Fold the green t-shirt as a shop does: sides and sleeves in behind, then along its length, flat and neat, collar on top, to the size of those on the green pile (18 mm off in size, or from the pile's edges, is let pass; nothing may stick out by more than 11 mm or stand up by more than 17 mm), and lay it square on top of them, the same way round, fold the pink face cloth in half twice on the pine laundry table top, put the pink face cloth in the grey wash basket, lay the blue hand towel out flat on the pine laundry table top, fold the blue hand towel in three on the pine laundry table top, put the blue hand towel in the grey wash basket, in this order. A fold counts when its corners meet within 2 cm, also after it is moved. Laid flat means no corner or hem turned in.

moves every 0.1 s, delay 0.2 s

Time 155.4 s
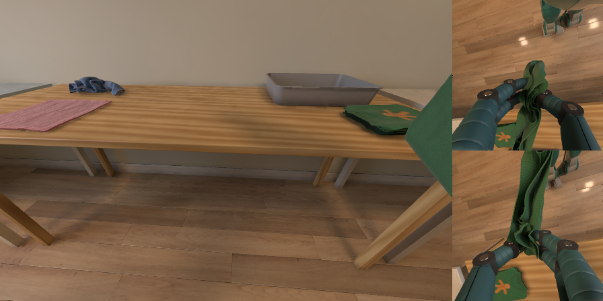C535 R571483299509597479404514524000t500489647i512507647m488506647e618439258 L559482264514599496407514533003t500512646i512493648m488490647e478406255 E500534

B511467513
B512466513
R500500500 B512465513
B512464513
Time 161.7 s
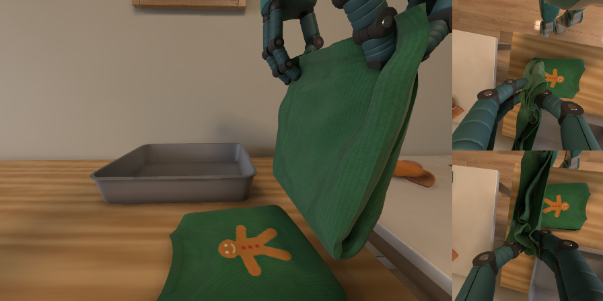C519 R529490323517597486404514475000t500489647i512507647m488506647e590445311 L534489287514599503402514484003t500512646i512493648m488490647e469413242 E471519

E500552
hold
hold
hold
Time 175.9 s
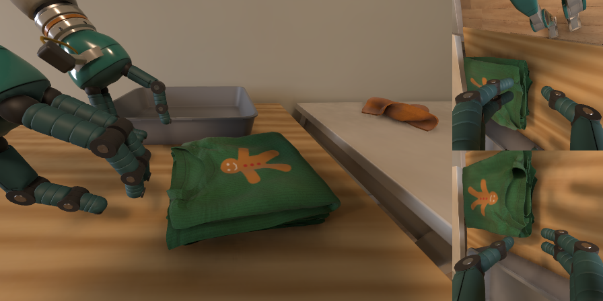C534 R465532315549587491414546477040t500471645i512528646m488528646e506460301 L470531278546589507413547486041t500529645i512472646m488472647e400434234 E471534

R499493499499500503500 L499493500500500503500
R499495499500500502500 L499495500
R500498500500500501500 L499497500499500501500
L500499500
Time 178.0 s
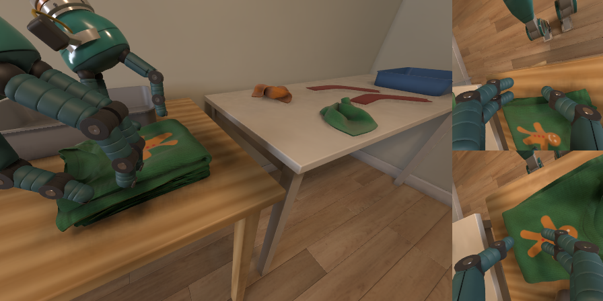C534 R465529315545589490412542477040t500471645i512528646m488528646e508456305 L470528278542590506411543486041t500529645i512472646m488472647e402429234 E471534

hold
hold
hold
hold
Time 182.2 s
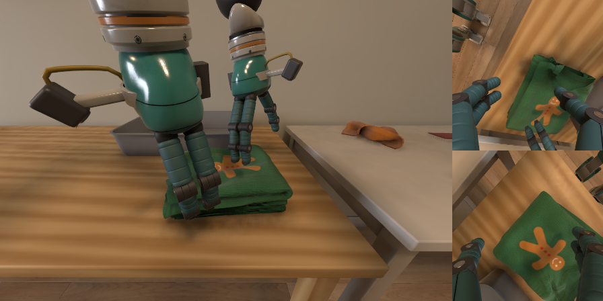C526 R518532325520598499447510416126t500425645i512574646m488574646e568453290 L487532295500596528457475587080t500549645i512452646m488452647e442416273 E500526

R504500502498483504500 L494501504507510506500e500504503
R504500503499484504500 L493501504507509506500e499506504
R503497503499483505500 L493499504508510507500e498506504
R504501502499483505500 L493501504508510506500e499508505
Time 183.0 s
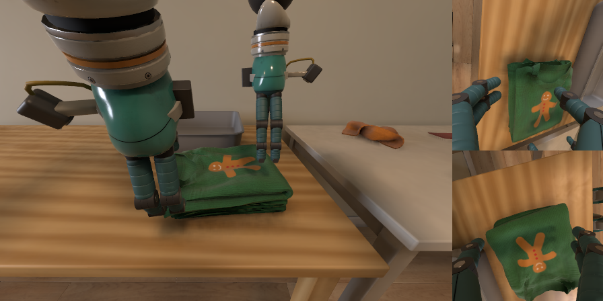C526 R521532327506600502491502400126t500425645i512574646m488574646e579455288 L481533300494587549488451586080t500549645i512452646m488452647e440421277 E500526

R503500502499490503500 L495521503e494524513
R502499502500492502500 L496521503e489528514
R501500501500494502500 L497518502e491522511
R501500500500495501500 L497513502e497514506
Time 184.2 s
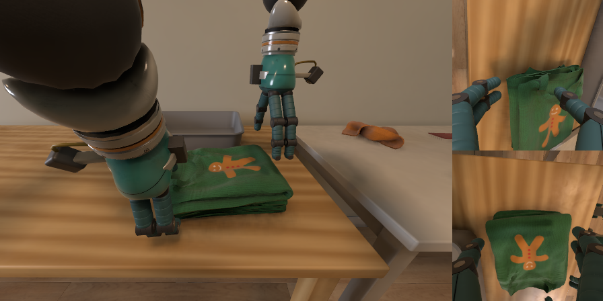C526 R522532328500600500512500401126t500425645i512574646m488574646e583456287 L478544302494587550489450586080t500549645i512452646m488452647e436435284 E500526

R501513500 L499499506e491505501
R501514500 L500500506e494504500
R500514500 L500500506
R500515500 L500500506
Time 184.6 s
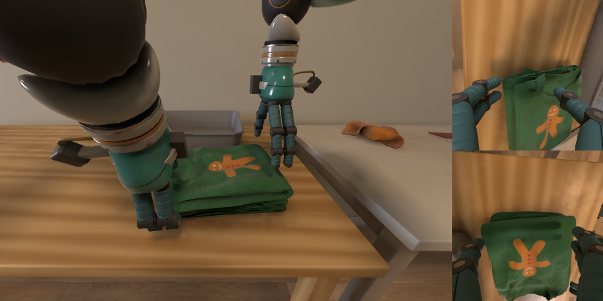C526 R522538328500600500512500401126t500425645i512574646m488574646e583459288 L477544304494587550489450586080t500549645i512452646m488452647e433438285 E500526

R501516500 L499502505
R501512501 L499500505
R500508500 L499499504
R500504500
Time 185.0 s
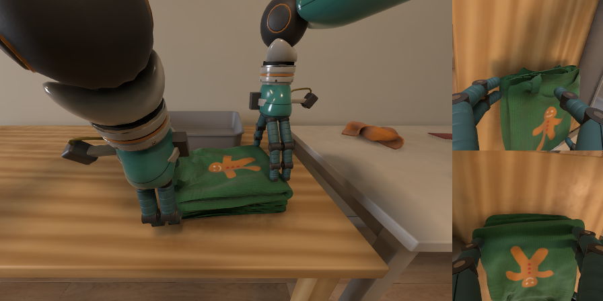C526 R523545328500600500512500401126t500425645i512574646m488574646e582463288 L477545307494587550489450586080t500549645i512452646m488452647e432438285 E500526

L500500501
hold
hold
R500501500 L500493494t500504500i500497500m500497500
L499484490499500500500t500506500i500494500m500494500
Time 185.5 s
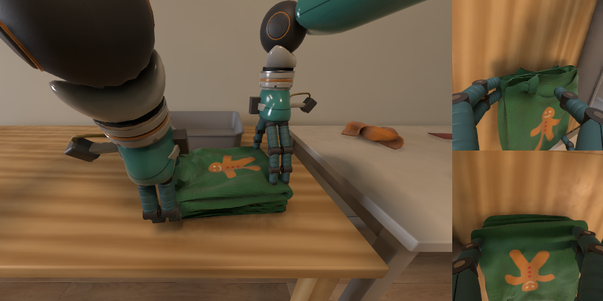C526 R523545328500600500512500401126t500425645i512574646m488574646e582464288 L477545307494587550489450586080t500549645i512452646m488452647e432438285 E500526

R500501500 L495476497494500500500e488475487
L491474507488500499500e480471482
R500502500 L491482514485500498500e479479485
L492493517485500498500
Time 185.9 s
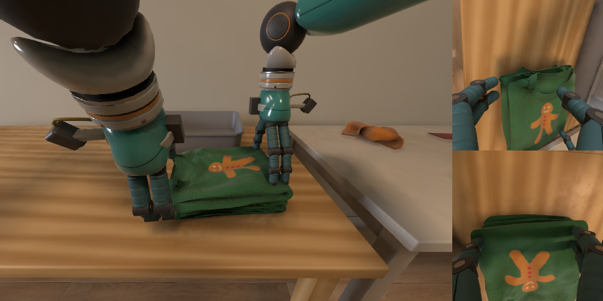C526 R523546328500600500512500401126t500425645i512574646m488574646e582464288 L476537305494589544489455589090t500554645i512447646m488447647e426429280 E500526

R500502500 L493498520485500498500
R500501500 L493500522485500498500
R500502500 L495503524484500498500
L496504524485500498500
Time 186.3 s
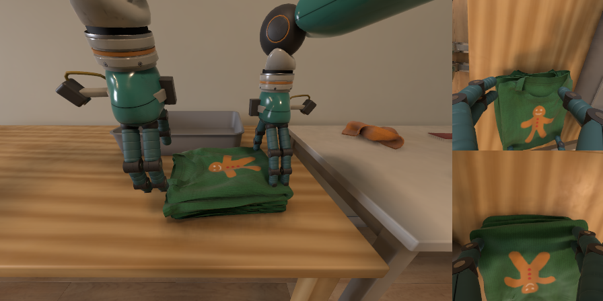C526 R523546328500600500512500401126t500425645i512574646m488574646e582464288 L472534313497597523488477597091t500555645i512446646m488446647e420430278 E500526

L497504521488501498500
R500501500 L498504515491501499500
L500503508
L500501502499500500500
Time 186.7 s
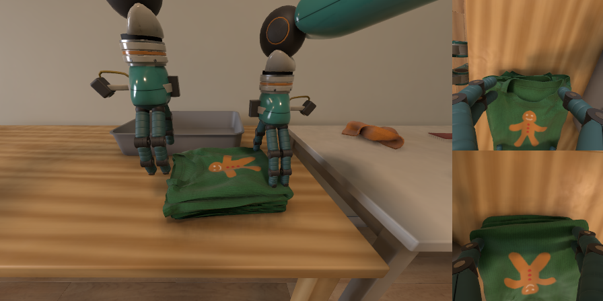C526 R523547328500600500512500401126t500425645i512574646m488574646e582465288 L470535322500600502488498599091t500555645i512446646m488446647e419439282 E500526

L500500500
hold
hold
L500503500
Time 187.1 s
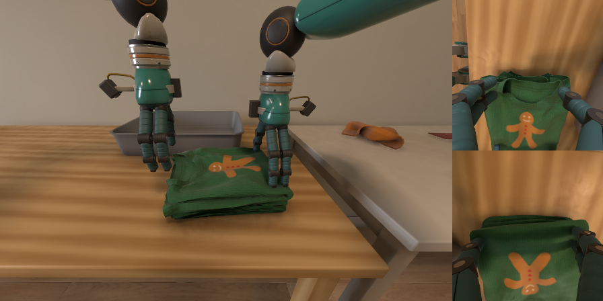C526 R523547328500600500512500401126t500425645i512574646m488574646e582465288 L470536323500600500488500599091t500555645i512446646m488446647e419440283 E500526

R500501500 L500506500
L500509500
R500502500 L500511501
L500512500
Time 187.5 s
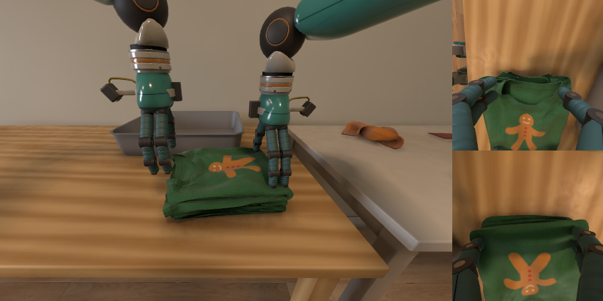C526 R523547328500600500512500401126t500425645i512574646m488574646e582465288 L470539323500600500488500599091t500555645i512446646m488446647e420441283 E500526

R500502500 L500512500
R500502500 L500512500
L500512500
R500501500 L500510500e504503502
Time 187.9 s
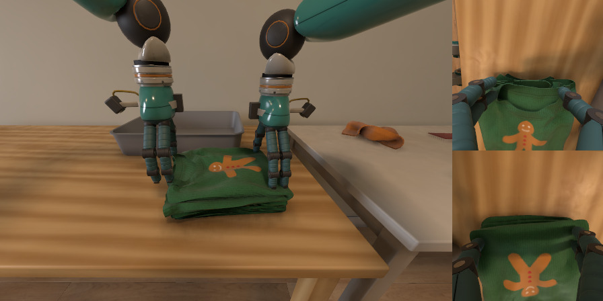C526 R523548328500600500512500401126t500425645i512574646m488574646e582465288 L470544323500600500488500599091t500555645i512446646m488446647e421444285 E500526

R500501500 L500507501
hold
hold
L500500500
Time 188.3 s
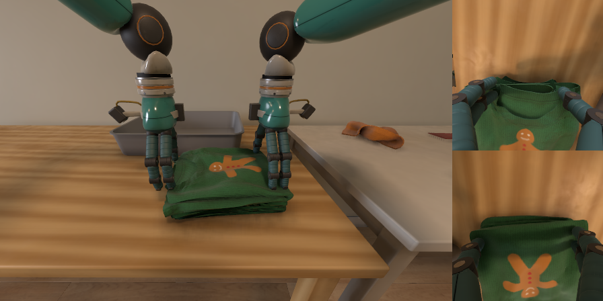C526 R523548328500600500512500401126t500425645i512574646m488574646e582466288 L470547324500600500488500599091t500555645i512446646m488446647e422446285 E500526

hold
R500501500t500500501
R500503500 L500503500
R500504500 L500505500
R500503500
hold
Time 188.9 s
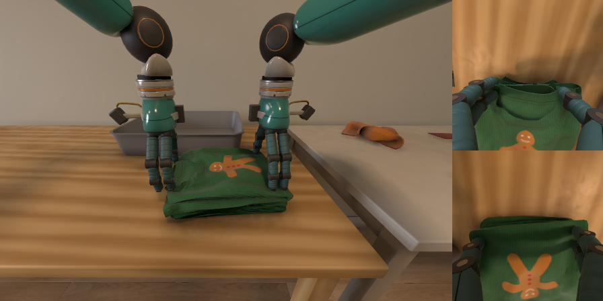C526 R523549328500600500512500401126t500425646i512574646m488574646e581466288 L470548323500600500488500599091t500555645i512446646m488446647e422446286 E500526

R500501500
hold
Rt500500499
hold
R500501500 L500501500
R500503500e499498501 L500503500
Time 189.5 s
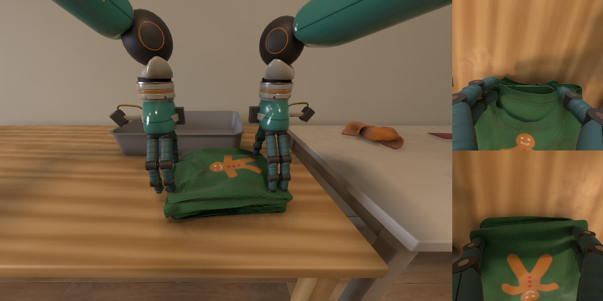C526 R523550328500600500512500401126t500425645i512574646m488574646e581466288 L470548324500600500488500599091t500555645i512446646m488446647e422446286 E500526

R500504500 L500505500
R500503500
hold
Rm500499500
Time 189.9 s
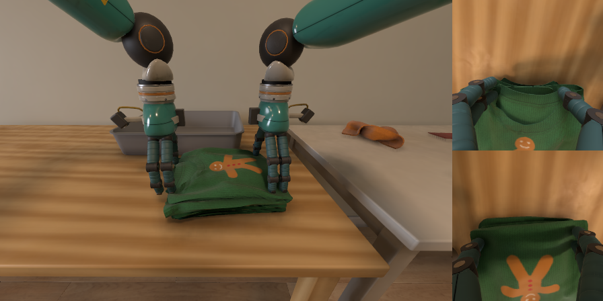C526 R523550328500600500512500401126t500425645i512574646m488574646e581466289 L470549324500600500488500599091t500555645i512446646m488446647e422447286 E500526

hold
R500501500m500499500 L500501500
R500503500t500500501m500500501 L500503500m500499500
R500505500 L500504500
L500503500
Rt500501500 Lt500501500
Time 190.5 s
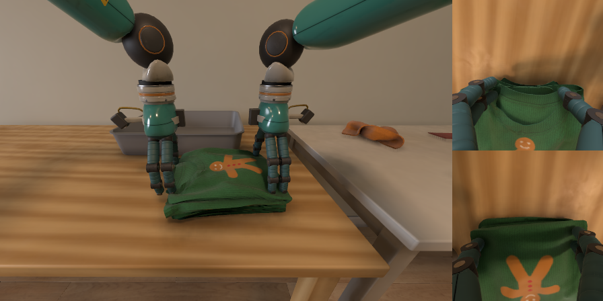C526 R523551328500600500512500401126t500424645i512574646m488574647e581467289 L470550323500600500488500599091t500554645i512446646m488446647e422448286 E500526

hold
hold
R500503500 L500501500
R500505500
Rm500499499
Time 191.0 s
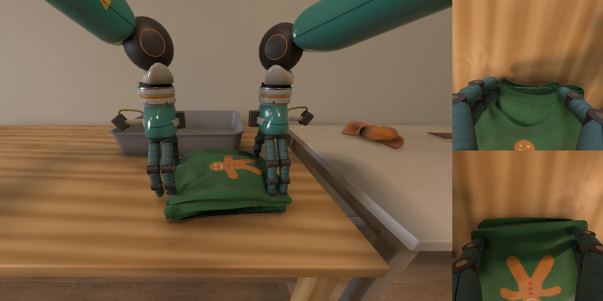C526 R523552328500600500512500401126t500425646i512574646m488574647e581467289 L470550323500600500488500599092t500555645i512446646m488446647e422448286 E500526

hold
Rm500500499
hold
hold
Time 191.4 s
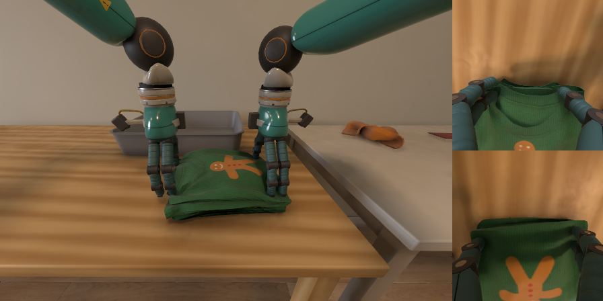C526 R523553328500600500512500401126t500425646i512574646m488574646e581467289 L470550323500600500488500599092t500555645i512446646m488446647e422448286 E500526

L500503500
L500505500
Ri500501501m500500501
hold
hold
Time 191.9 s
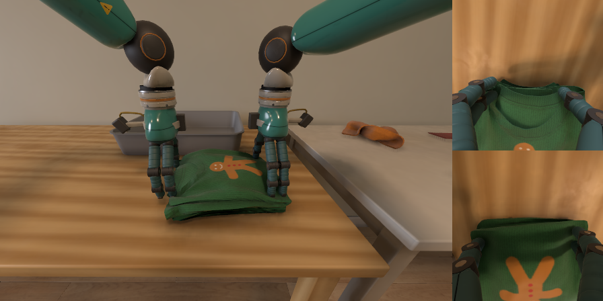C526 R523553328500600500512500401126t500425646i512575647m488575646e581467289 L470551323500600500488500599092t500555645i512446646m488446647e423449287 E500526

Rt500499500
Ri500499500
Lm500499499
Ri500499499m500499500
hold
Rt500501500 Lt500501501
R500496501 L500496500
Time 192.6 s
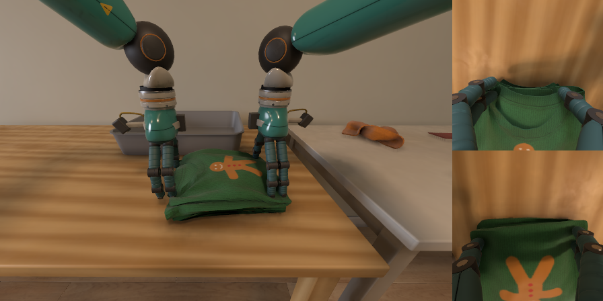C526 R523553328500600500512500401126t500424645i512574647m488574647e581467289 L470551323500600500488500599092t500555645i512446646m488446646e423449287 E500526

R500491501 L500491500m500500501
R500485500 L500486501
R500481499 L500482501t500499499
R500478500 L500480500m500501500
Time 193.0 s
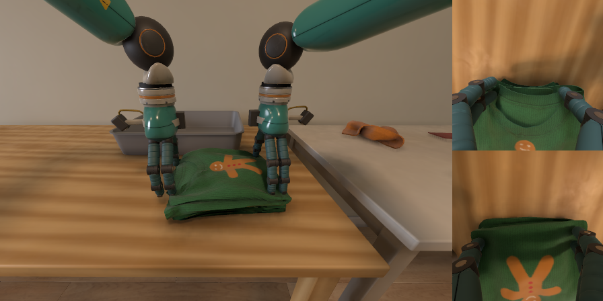C526 R523549328500600500512500401126t500425646i512574646m488574647e581465289 L470548323500600500488500599093t500556646i512446646m488445646e422446286 E500526

R500479500 L500481499
R500479500 L500481500
R500480500e501486498 L500482500
R500483500 L500485500
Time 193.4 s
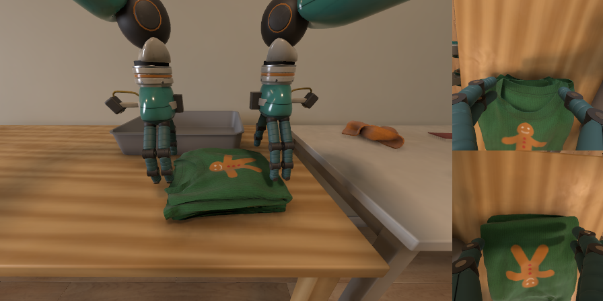C526 R523541328500600500512500401126t500425646i512574646m488573647e583461288 L470540323500600500488500599092t500555645i512446646m488446646e420441284 E500526

R500488500 L500489500
R500494500 L500495500
hold
hold
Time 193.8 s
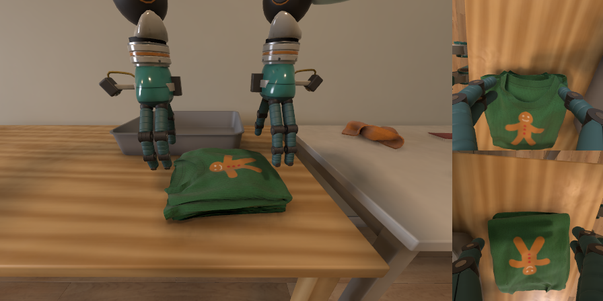C526 R523534328500600500512500401126t500425646i512574646m488573647e583457287 L470534323500600500488500599092t500555645i512446646m488446646e419439283 E500526

hold
R498500500500500501500 L503500500500500499500t500508500i500492500m500492500
R496501500500500503500 L507500501500500498500t500517500i500483500m500483500
R493501500500500505500 L511501501501500496500t500519500i500481500m500481500
R491501500499500506500 L514501501501500494500t500513500
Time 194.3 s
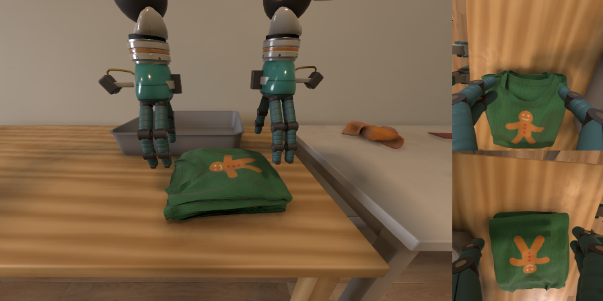C526 R522534328499600500512500401126t500425646i512574646m488573647e583457287 L471534324501600500488500599098t500558645i512443647m488443647e420439283 E500526

R490501499499500506500 L515501501500500494500t500506500
R490502499499500507500 L515502502500500493500
R491503500499500507500 L515503501501500493500
R492504500499500507500 L514504501501500493500
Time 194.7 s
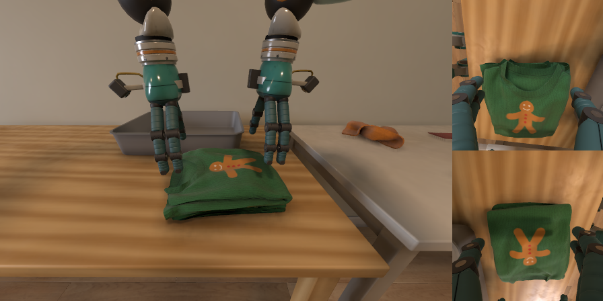C526 R517535328489599499512500401126t500425646i512574646m488573647e584460287 L478535324511599501488500599126t500575646i512426646m488426646e420441284 E500526

R492504500500500508500 L513504501501500493500
R493505500500500508500 L511504501501500492500
R494505500499500507500 L509505501501500493500
R495506500499500507500 L508506501501500493500e497505500
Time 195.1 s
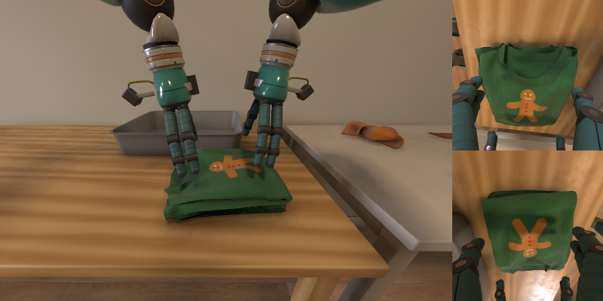C526 R514536328479598498512501401126t500425646i512574646m488573647e587463287 L484536325520598502488500599126t500576646i512426646m488426646e418445284 E500526

R496510500 L508509501501500495500
R496514500500500502500 L507513500500500497500
R496518499 L505518500
R497519500e496507502 L503519501
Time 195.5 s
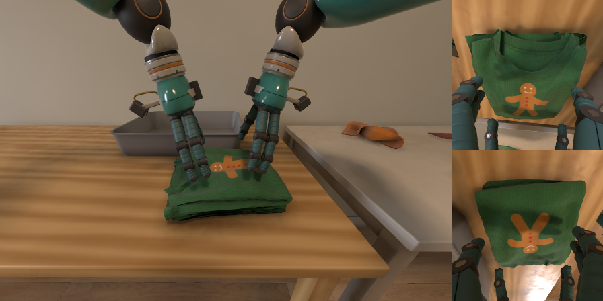C526 R511540328471596497512500401126t500425646i512574646m488573647e587468287 L487540325528596504488500599126t500576646i512426646m488426646e418448285 E500526

R498516500 L502516500
R499511500 L501512500
R500505500 L501506500
hold
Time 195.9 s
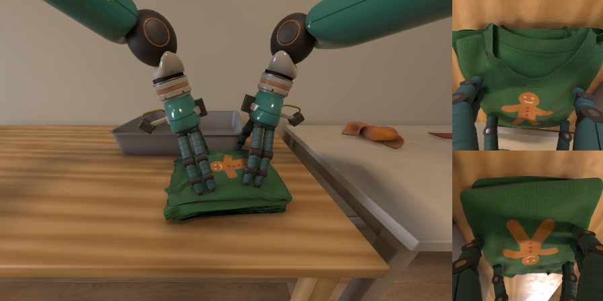C526 R510547328471596497512500401126t500425646i512574646m488573647e586471287 L489547325529596503488500599126t500576646i512426646m488426646e420452287 E500526

hold
hold
R500494500 L499494500t500499500
R501486500 L498487500
R504480500 L496481500
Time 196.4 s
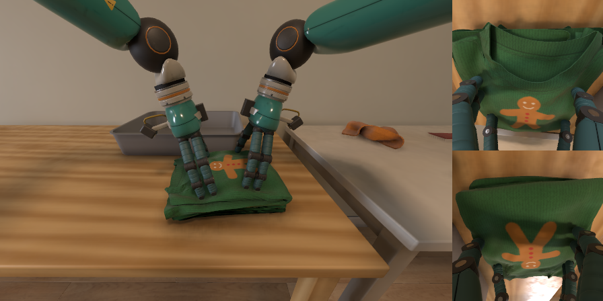C526 R510548327471596497512500401126t500425646i512574646m488573647e586471287 L489548325529596503488500599126t500575646i512426646m488426646e420452286 E500526

R506477500 L493478499
R509476501 L490476499t500501500
R512478501 L488478499
R515480501 L485480498
